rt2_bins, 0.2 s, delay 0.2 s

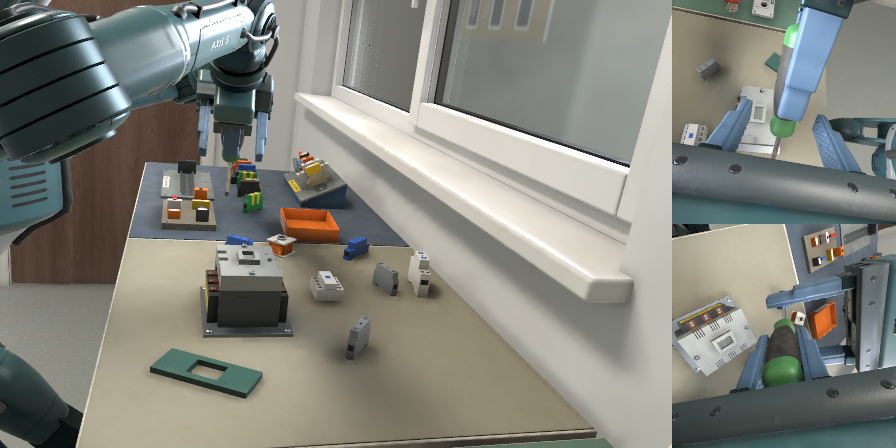R 381 -18 256, 0 66 -75, 0 75 66, 29. L 382 3 236, -1 -70 -71, -100 0 1, 68. Base. Camera 377 -850 402, 19 94 -29, 98 -16 12

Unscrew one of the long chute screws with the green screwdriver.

0 129 127 133 124 130 122 255 128 150 130 136 127 129 97 128 128 128
